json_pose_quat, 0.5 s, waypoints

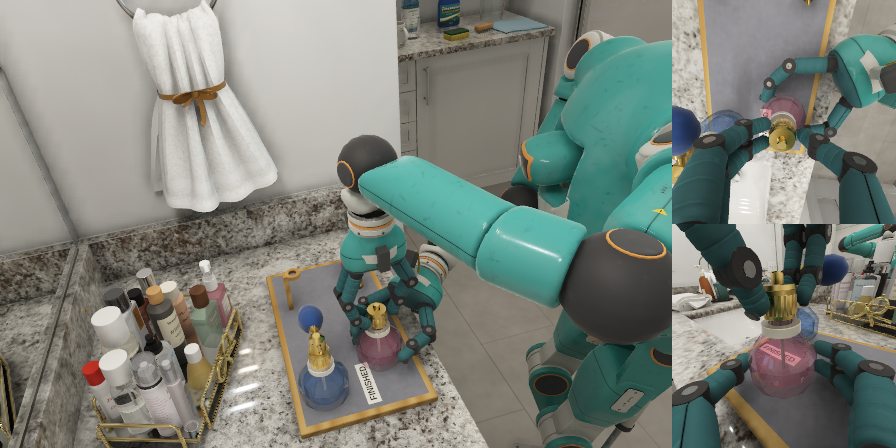R 430 316 41, 45 88 -16, 89 -45 0, 66, tips 0 -43 145, 12 40 146, -12 40 146. L 430 321 110, 0 0 -100, -89 -46 0, 29, tips 0 24 146, 12 -22 146, -12 -23 147. Base. Camera 352 873 633, 18 -81 -55, -98 -15 -10
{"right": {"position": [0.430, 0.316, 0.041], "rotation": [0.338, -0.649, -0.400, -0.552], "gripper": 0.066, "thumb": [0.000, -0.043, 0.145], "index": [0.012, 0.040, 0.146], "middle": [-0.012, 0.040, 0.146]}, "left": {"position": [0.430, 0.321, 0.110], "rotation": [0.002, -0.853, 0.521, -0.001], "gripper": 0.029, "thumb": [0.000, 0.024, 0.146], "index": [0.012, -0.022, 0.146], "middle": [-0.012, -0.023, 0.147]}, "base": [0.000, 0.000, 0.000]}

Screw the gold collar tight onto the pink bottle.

{"right": {"rotation": [0.339, -0.648, -0.401, -0.552], "gripper": 0.051, "thumb": [0.000, -0.026, 0.143], "index": [0.012, 0.027, 0.145], "middle": [-0.012, 0.026, 0.145]}, "left": {"position": [0.431, 0.321, 0.110], "rotation": [0.002, -1.000, 0.002, -0.001]}}
